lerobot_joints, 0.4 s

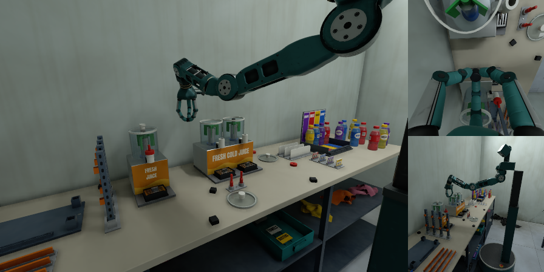R joints -21 64 53 -32 -89 -134, 679 162 312, 2 -1 -100, -84 54 -3, 16, tips 0 -17 151, 14 8 152, -14 8 152. Torso joints 715. Base. Camera -184 528 452, 86 -45 -24, -47 -88 -4
{"j1.pos": -20.8, "j2.pos": 64.2, "j3.pos": 53.0, "j4.pos": -32.1, "j5.pos": -89.5, "j6.pos": -134.1, "grip.pos": 11, "thumb_x.pos": 0.0, "thumb_y.pos": -16.8, "thumb_z.pos": 151.2, "index_x.pos": 13.6, "index_y.pos": 7.8, "index_z.pos": 152.1, "middle_x.pos": -14.4, "middle_y.pos": 8.3, "middle_z.pos": 151.6, "t1.pos": 715.5, "forward.pos": 0.0, "left.pos": 0.0, "turn_left.pos": 0.0}

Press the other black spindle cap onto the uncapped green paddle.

{"j1.pos": -11.2, "j2.pos": 63.0, "j3.pos": 57.6, "j4.pos": -30.7, "j5.pos": -92.3, "j6.pos": -136.2, "grip.pos": 1, "thumb_x.pos": 0.0, "thumb_y.pos": -6.9, "thumb_z.pos": 146.3, "index_x.pos": -0.3, "index_y.pos": -0.1, "index_z.pos": 144.0, "middle_x.pos": -0.4, "middle_y.pos": 0.3, "middle_z.pos": 143.6, "t1.pos": 715.4, "forward.pos": 0.0, "left.pos": 0.0, "turn_left.pos": 0.0}
